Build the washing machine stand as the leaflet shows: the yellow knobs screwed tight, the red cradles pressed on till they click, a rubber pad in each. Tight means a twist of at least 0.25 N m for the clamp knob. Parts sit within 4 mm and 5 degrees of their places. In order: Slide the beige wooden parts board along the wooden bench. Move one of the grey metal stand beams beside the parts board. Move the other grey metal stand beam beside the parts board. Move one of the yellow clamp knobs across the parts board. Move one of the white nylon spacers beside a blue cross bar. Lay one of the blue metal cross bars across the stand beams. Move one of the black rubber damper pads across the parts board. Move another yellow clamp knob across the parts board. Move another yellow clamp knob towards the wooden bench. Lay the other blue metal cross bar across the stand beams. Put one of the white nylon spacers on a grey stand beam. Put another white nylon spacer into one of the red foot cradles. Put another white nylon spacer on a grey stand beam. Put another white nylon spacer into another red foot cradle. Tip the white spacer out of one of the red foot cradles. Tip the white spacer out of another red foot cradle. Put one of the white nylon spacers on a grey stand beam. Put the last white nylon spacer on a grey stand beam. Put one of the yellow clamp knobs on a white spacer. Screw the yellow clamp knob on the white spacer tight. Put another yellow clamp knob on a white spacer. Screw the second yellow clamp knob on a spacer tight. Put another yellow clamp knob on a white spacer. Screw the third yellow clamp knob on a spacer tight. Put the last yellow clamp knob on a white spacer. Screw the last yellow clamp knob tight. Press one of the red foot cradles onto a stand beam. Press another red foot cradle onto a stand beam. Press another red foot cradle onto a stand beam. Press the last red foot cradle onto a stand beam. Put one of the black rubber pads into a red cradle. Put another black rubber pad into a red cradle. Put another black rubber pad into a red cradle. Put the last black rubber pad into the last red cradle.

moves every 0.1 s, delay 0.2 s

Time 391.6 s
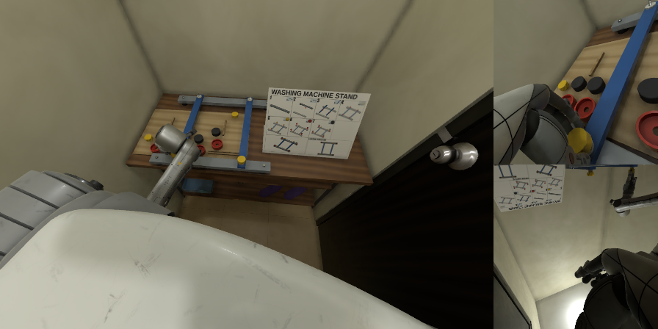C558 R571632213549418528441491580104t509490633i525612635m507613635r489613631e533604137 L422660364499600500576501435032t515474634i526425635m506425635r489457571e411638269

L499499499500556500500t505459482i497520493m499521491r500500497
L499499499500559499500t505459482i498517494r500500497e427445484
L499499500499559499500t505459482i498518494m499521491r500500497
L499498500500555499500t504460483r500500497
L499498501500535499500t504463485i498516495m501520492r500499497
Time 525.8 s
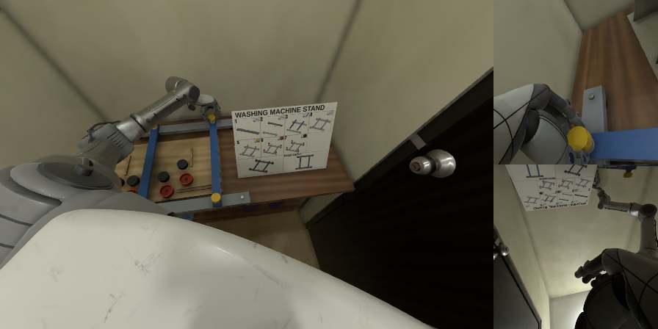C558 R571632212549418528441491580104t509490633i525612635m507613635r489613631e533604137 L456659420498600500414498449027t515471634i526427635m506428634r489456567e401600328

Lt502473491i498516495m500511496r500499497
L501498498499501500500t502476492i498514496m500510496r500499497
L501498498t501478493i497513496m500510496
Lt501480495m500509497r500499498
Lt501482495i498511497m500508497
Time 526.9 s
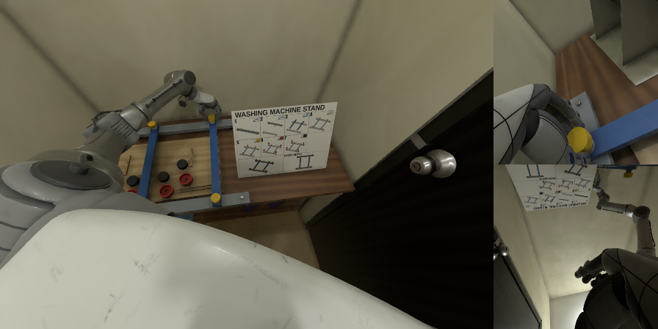C558 R571632212550418528441491580104t509490633i525612635m507613635r489613631e533603137 L456659420500600500404500472031t515473634i526426636m506426635r489455561e405595334

L500499498501449500500t499504501i500496500m500496500
L502498498502445500500t499504500i500496499m500496499e500535470
L502499499502443500500t500502500
L502499500502442500500i500499500m500500499r500500502
L501499500502454501500i500501500m500501500r500501505
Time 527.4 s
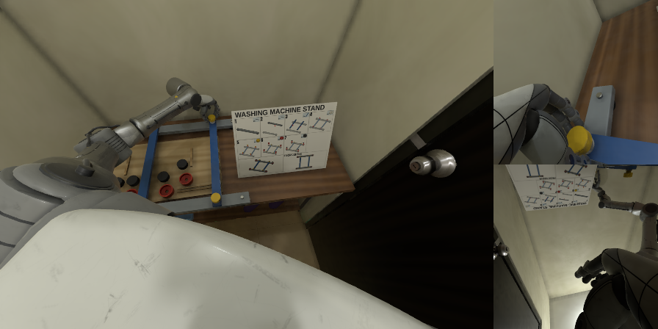C558 R571632212549418528441491580104t509490633i525612635m507613635r489613631e533604137 L456659420499600498440498420039t514477634i526422636m506422635r489455561e400604324

L502499499502475501500m500501501r500501506
Lt500499501r500501506
Li499501500r500500505
hold
L500498499500501501500t500498500i500503500m500503500
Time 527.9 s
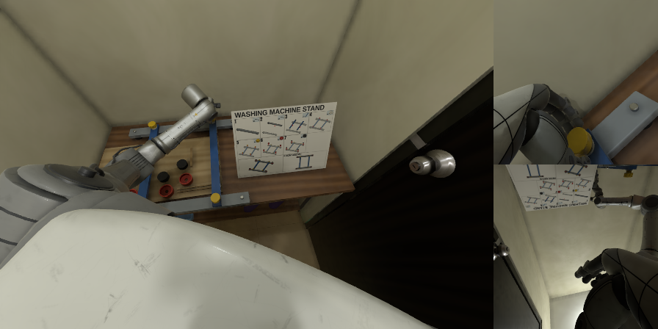C558 R571632212550418528441491580104t509490633i525612635m507613635r489613631e532604137 L456659420500600500499500400039t514477634i526422635m506422635r489456568e411617319

L501498499500502500500t501495500i500504500m500505500
L501499499500502500500t501494500i500504500m500505500
L500499499500502500500t501495500i500501500m501502500
L500499499500514500500t501492498i499503499m500504498
L501500499500536500500t502476492i499511497m500512495r500500498
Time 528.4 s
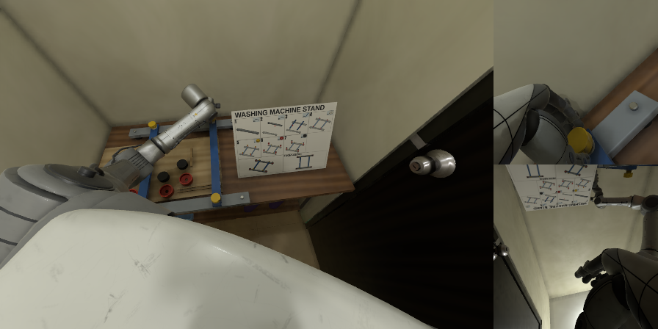C558 R571632212550418528441491580104t509490633i525612635m507613635r489613631e533604137 L456659420500600500497500400032t515474635i526425635m506425636r489456571e411617319

L500499499500552500500t504462484i498519494m499519492r500500497
L499499499499556499500t505460483i498519494m499520492r500500497
L499499500499556499500t504460482i497520494m499521491r500500497
L499499500499556499500t504460482r500500497e509467532
L501498500500548499500t504463484i498518494m500520492r500500497
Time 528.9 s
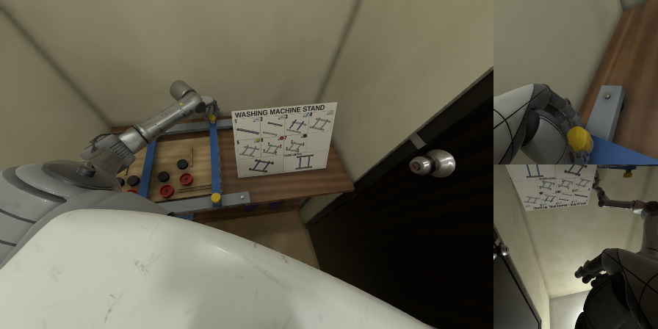C558 R571632213549418528441491580104t509490633i525612635m507613635r489613631e533604137 L457659420499600499438499421028t515470634i526427635m506426635r489456568e400604325

L501498500500528498500t503466486i498518495m501519493r500500497
Lt503467487i498516495m501518493r500499497
L501498499t502469489i498515496m500517494r500499497
Lt502472490i498514496m499516494
Lt501480494i498509498m500512496r500499498
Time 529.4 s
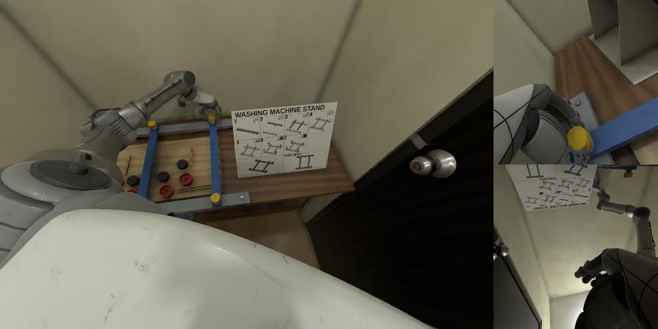C558 R571632212550418528441491580104t509490633i525612635m507613635r489613631e533603137 L456659420500600500403500474028t515470634i526427635m507426635r489456563e404594335

Lt500482495i498508498m500511497
L502498499t500482495r499499499
Lt500481495r499499499
Lt501479494
Lt501478493
L501498499t501476493i499509498m500511496
Lt501478494
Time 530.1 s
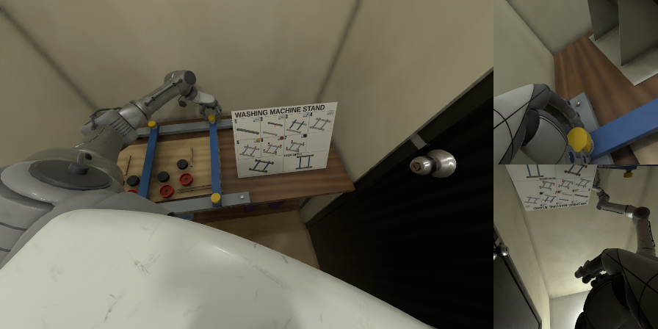C558 R571632212550418528441491580104t509490633i525612635m507613635r489613631e533604137 L457659420500600500404500474029t515472634i526427635m506427635r488454560e405594335

L501498499500499500500t500491498i499504499m500505499
L501498499500498500500t500501500i500499500m499500500
L501498499500498500500m500499500
L501498499500496500500i500499500m500499500
L500499499500480501500t500500499i500499500m500499500
L500500499500461501500t500501500i500497500m500498500e485522473
L500499498501449500500t500502500i500497500m500497500e491535466
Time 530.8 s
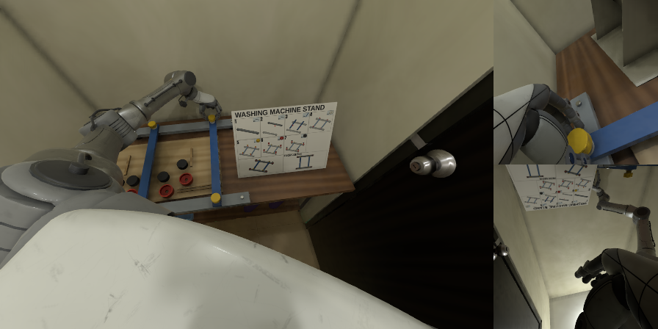C558 R571632212550418528441491580104t509490633i525612635m507613635r489613631e533604137 L457659420500600500405500470033t514475634i526426635m506425636r488454560e404594335

L501498498502445500500
L502498499502443500500r500501503
L502499499501442501500m501500500r501503506
L501499499501455501500r501502508
L501499499502477501500r501502507
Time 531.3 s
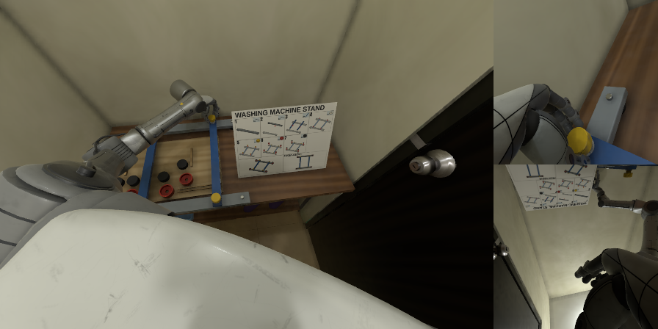C558 R571632213550418528441491580104t509490633i525612635m507613635r489613631e533604137 L457659420500600499459499409038t514476634i526423635m506422636r488454560e403610322

Lr500500505
hold
Lr500500502
hold
hold
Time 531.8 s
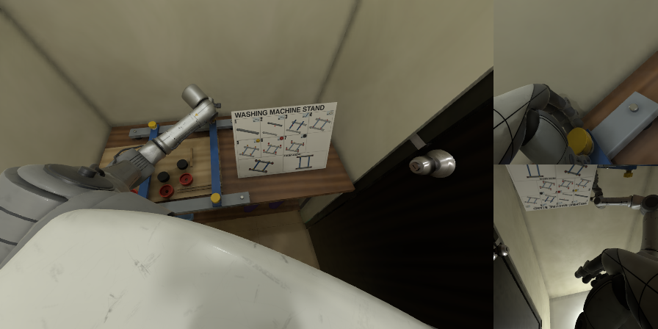C558 R571632213550418528441491580104t509490633i525612635m507613635r489613631e533604137 L457659420500600500498500400038t514477634i526422635m507423636r489456570e412618319

L500499499
hold
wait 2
L500499499500501500500t500498500i500502500m500503500
L500499499500502500500t501495500i500504500m500506500
L500499499500502500500t501495500i500504500
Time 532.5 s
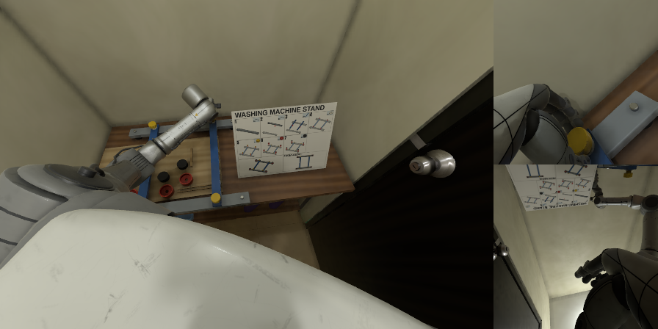C558 R571632212550418528441491580104t509490633i525612635m507613635r489613631e533604137 L457659420500600500498500400038t514477634i526422635m507423636r490457571e412618319

L501499499500506500500t500499500i500504500m500505500
L501499499500525500500t500501500i500505500m500501499
L501499499499545500500t501484496i499507498m500508496r500500499
L500499498499555500500t503467489i498513496m499515493r500500497
L500499498499556499500t505460484i497518494m499520492e481458525
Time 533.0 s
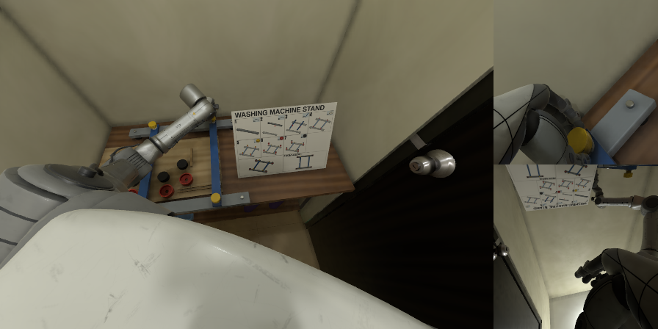C558 R571632212550418528441491580104t509490633i525612635m507613635r489613631e533604137 L456659420500600500482500402032t514475634i526427636m507427636r490457571e408615319

L500498499500556499500t504462485i497519494r500500497
L500498499500554499500t504463485r500500497
L501497499500538498500t503466487i497519494m500518493r500500497
L501497499499518499500t503469489i498517495m500517494r500500497
Lt502472491i498514496m500514495r500500497
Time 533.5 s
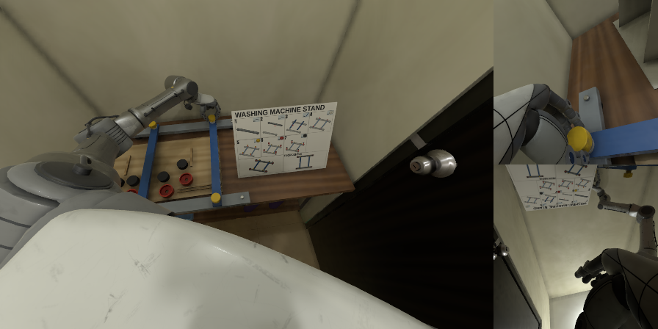C558 R571632212550418528441491580104t509490633i525612635m507613635r489613631e533604137 L456659420498600500409499459027t515471634i526427635m506429635r490457567e402596332

Lt501475492i498513496m500513495r500499497
L501498498t501480494i498510497m500511496
L501498498500499500500t500491498i500505499m500505498r500500501
L501498498500498500500t500499500i501500500m499500500
L501498498500498500500t500500499i500499500m500499500
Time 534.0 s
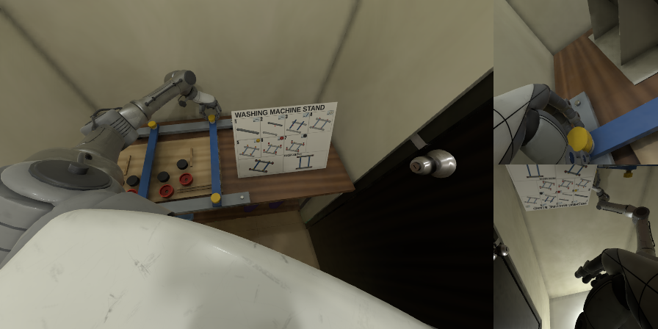C558 R571632212550418528441491580104t509490633i525612635m507613635r489613631e533603136 L456659420499600500403499474028t515472634i526427635m507428635r490456563e405594335

L500498498500496500500t500500499
L500499499500480500500i500499500m501499500
L500499499500461501500t500501500i500498500m500498500e486524473
L501499498500448500500t499504501i500495500m500495500r500500502e493537465
L501498498501443500500i499495500r500500504
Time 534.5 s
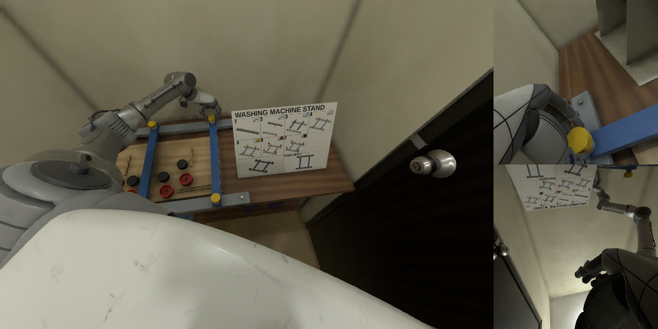C558 R571632212550418528441491580104t509490633i525612635m507613635r489613631e533603136 L456659420499600499408499462032t515474634i526425635m507426636r490456564e402595333

L502498499502441500500t500502500i499497500m500497499r500500505
L502499500502441501500t500499500i499500500m500500499r500500504
L501499499502457501500i500502500m500501500r500500503
L501499499502480501500
hold
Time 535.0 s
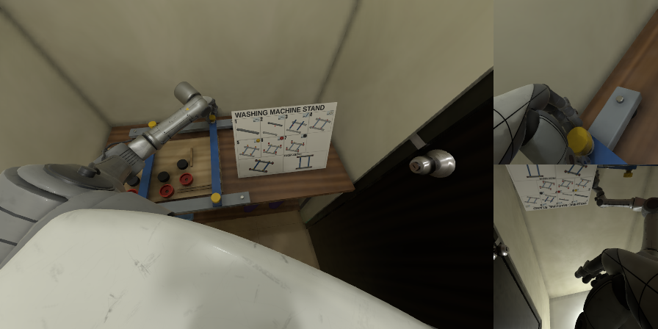C558 R571632213550418528441491580104t509490633i525612635m507613635r489613631e533604137 L456659420501600498480498402041t514477634i525420635m506421635r490456569e408614320

hold
L500499499500501501500t500499500m500501500
L501499499500502501500t501496500i500504500m500505500
Lt501495500i500505500m500505500
L501498499500506500500t501495500i500505500m500506500
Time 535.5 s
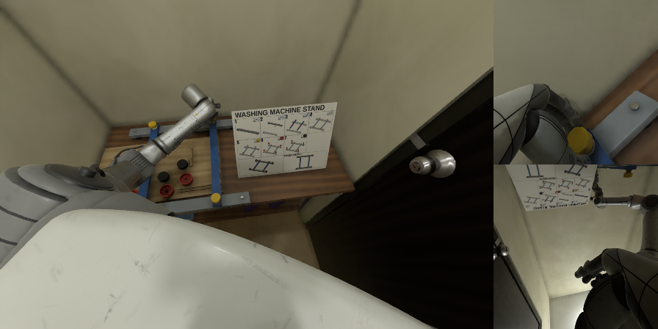C558 R571632213549418528441491580104t509490633i525612635m507613635r489613631e533604137 L456659420500600500498500400038t514476634i525422635m506422636r490456571e412618319

L500498499500525500500t500498500i500501500m500501500
L500499499500545500500t501483496i499507498m500508497r500500499
L499499499500555500500t503468488i498514495m500515493r500500497e468460517
L499499499499556499500t504462485i498517495m500518492
L499498500499556499500t504465486r500500497
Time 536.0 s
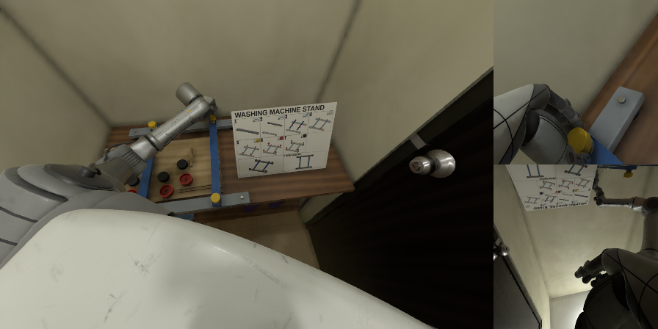C558 R571632213550418528441491580104t509490633i525612635m507613635r489613631e533604137 L457659420499600500464499407030t515473635i525427635m506426636r490456571e405612321

L500498500499554499500t504464486i498518495m499520492r500500497
L501497500500538498500t503466487i497517495m499519492r500500497
L501497500500517498500t503469488i497515495m499518493r500500497
Lt502472490i498513496m499516494r500499497
Lt502474491i498512496m499515494r500499497
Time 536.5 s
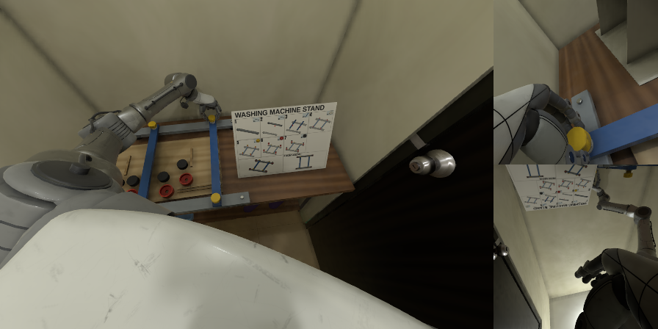C558 R571632212550418528441491580104t509490633i525612635m507613635r489613631e533604137 L456660420499600500405499470028t515471634i526428635m507427635r490456566e404595334

Lt502478493i499510497m499513495
Lt501491498i499504499m500505498r500501500
L501497500500499500500t500499500i499500500m501500500r500501502
L501497500500498500500t500501500i500499500m501499500
L501498500500496500500
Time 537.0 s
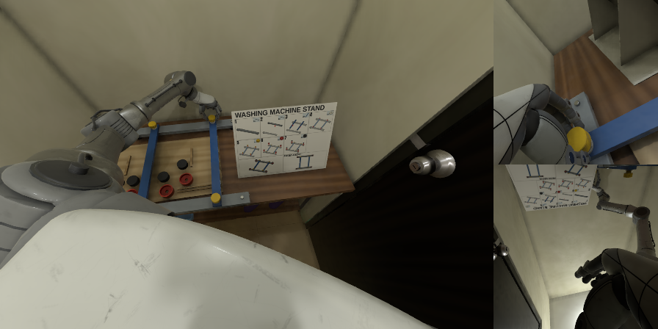C558 R571632212550418528441491580104t509490633i525612635m507613635r489613631e533604137 L456660420500600500404500473029t515472634i526427635m506426635r490456562e405595335

L500499500500480501500i500499500m500499500
L500499499500460501500t500501500i500498500m500498500e485524472
L501498498501447500500t500503500i499496500m500496500e493540464
L502498497501443500500m500497500
L502498498502442500500i500499500m500499500r500500502
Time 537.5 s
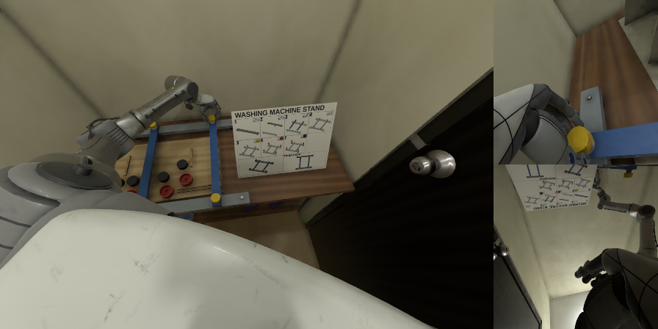C558 R571632212550418528441491580104t509490633i525612635m507613635r489613631e533604137 L456660420499600498421498439034t515474634i526424635m507423636r490456564e401598330

L502499499502442501500r500500504
L501500500502457501500r500500505
L501500499501479501500r500500504
L500500499m500501500r500500503
hold
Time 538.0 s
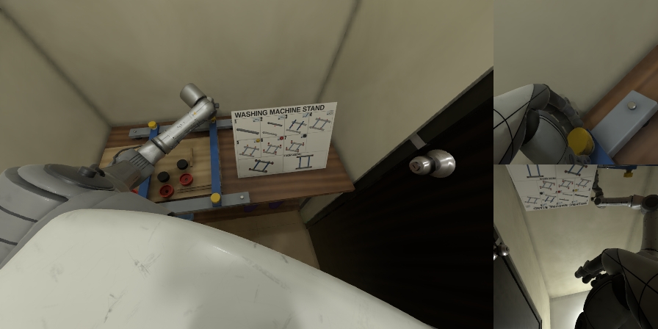C558 R571632212550418528441491580104t509490633i525612635m507613635r489613631e532604137 L456659420501600500497500400039t514477634i526422635m507422636r490456569e411618319

Lt500499500m500501500
Lt501496500i500504500m500504500r500500501
L501499499500502500500t501495500m500506500
L501499499500503500500t501495500i500505500m500506500
L501498499500503500500t500501500i500505500m500505500
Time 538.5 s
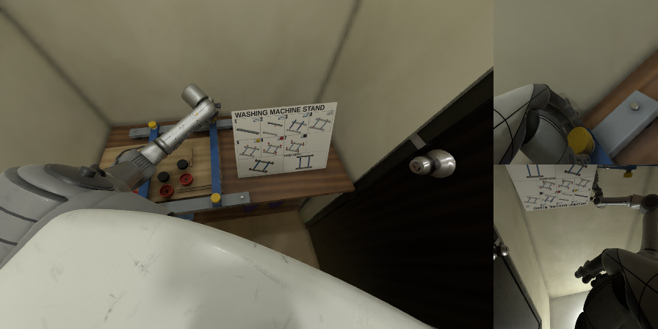C558 R571632212550418528441491580104t509490633i525612635m507613635r489613631e533604137 L456659420500600499498499400034t514475634i526424635m507425636r490457571e413618318

L501499499500518500500t500496499i500501500m500503499
L501499499500540500500t502480495i499508498m499510496r500500498
L500499498500554500500t504465487i498514495m499516492r500500497
L499499498500558499500t504462485i497517494m499518492r500500497e475457523
L499499499499558499500t504463486i497518494m500519492r500500497
